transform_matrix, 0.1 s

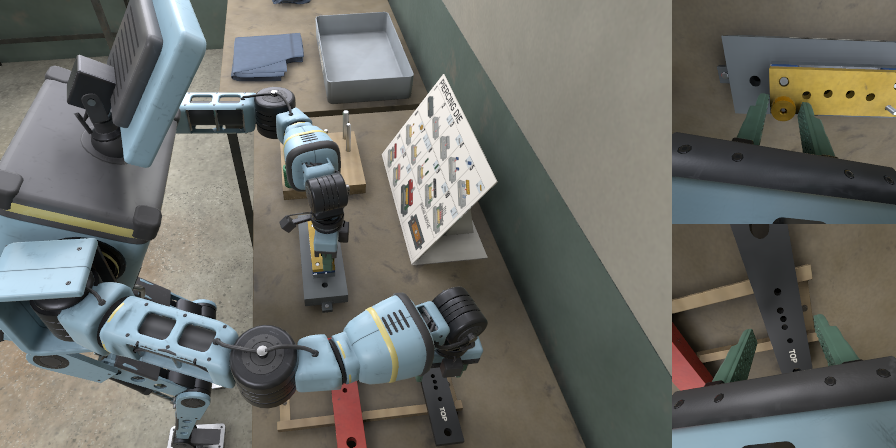R 677 -338 888, 0 0 -100, 100 0 0, 66. L 494 -48 900, 0 0 -100, 19 98 0, 35. Base. Camera 446 -709 1757, 7 66 -75, 99 -11 -1
right matrix: 0.002 1.000 0.003 0.677 1.000 -0.002 0.001 -0.338 0.001 0.003 -1.000 0.888; gripper: 0.066
left matrix: -0.981 0.194 -0.001 0.494 0.194 0.981 -0.003 -0.048 0.001 -0.003 -1.000 0.900; gripper: 0.035
base: 0.000 0.000 0.000

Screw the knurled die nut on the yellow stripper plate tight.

left matrix: -0.947 -0.322 0.000 0.494 -0.322 0.947 -0.002 -0.049 0.001 -0.002 -1.000 0.900
